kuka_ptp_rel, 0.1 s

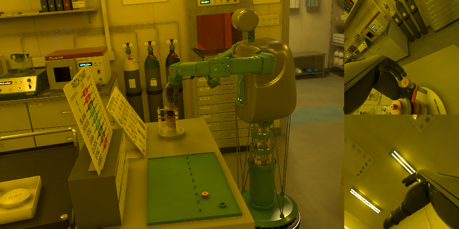R joints 41 70 -82 139 -105 -93 112, 377 -251 347, 93 0 36, -36 0 93, 96, tips 15 -12 123, 21 106 124, 4 106 125. L joints 105 37 -102 95 103 -47 -11, 520 87 173, 0 1 -100, -42 91 1, 31, tips 15 -24 124, 24 -69 125, 7 -70 125. Torso joints 330. Base. Camera 594 1918 702, -3 -95 -31, -100 6 -8

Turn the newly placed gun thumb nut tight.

L: PTP_REL {A1 1.98, A2 -0.67, A3 -2.24, A4 2.92, A5 -8.24, A6 -0.64, A7 15.54}
L: GRIP(30.6)
